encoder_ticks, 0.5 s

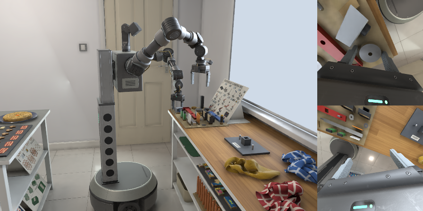R joints -28 138 27 110 -64 34 113, 460 -420 320, 0 0 -100, 48 -88 0, 110. L joints 98 -2 -129 95 -50 5 -135, 480 43 23, 0 0 -100, -63 78 0, 71. Torso joints 693. Base. Camera -269 -1992 629, 27 93 -26, 96 -27 0
1725,3616,2358,3300,1320,2435,3332,110,3168,2028,575,3129,1481,2107,508,71,693,0,0,2048

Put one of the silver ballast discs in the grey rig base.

1725,3616,2358,3301,1320,2435,3332,110,3167,2027,575,3128,1481,2108,508,65,693,0,0,2048
